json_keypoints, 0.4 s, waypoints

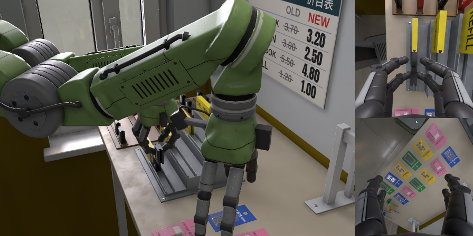R 337 -491 1051, 0 0 -100, 83 56 0, 126, tips 18 -74 147, 18 74 147, -18 74 147, -18 -74 147. L 424 -115 930, 5 26 -96, 98 -22 -1, 23, tips 19 19 146, 18 -19 146, -18 -12 145, -18 13 145. Base. Camera 30 -833 1429, 48 75 -46, 84 -55 -2
{"right": {"points": [336.9, -491.5, 1171.4, 276.2, -532.2, 1051.5, 397.4, -450.7, 1051.4], "thumb": [18.4, -73.8, 146.7], "index": [18.4, 73.7, 146.7], "middle": [-18.4, 73.7, 146.7], "ring": [-18.4, -73.7, 146.7]}, "left": {"points": [417.9, -145.6, 1045.9, 444.9, -119.4, 930.0, 403.3, -110.0, 930.3], "thumb": [18.6, 19.2, 146.3], "index": [18.4, -19.4, 146.3], "middle": [-18.4, -11.9, 144.8], "ring": [-18.4, 12.7, 144.6]}, "base": [0.0, 0.0, 0.000]}

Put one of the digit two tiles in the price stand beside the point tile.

{"right": {"points": [337.3, -491.1, 1171.5, 276.5, -531.8, 1051.6, 397.8, -450.3, 1051.5], "middle": [-18.4, 73.6, 146.7]}, "left": {"points": [417.9, -146.2, 1037.8, 445.1, -119.5, 922.0, 403.0, -109.9, 922.3], "thumb": [18.6, 19.3, 146.3], "index": [18.4, -20.0, 146.5], "middle": [-18.4, 3.4, 137.8], "ring": [-18.4, -3.1, 136.9]}, "base": [0.3, -0.5, 0.000]}
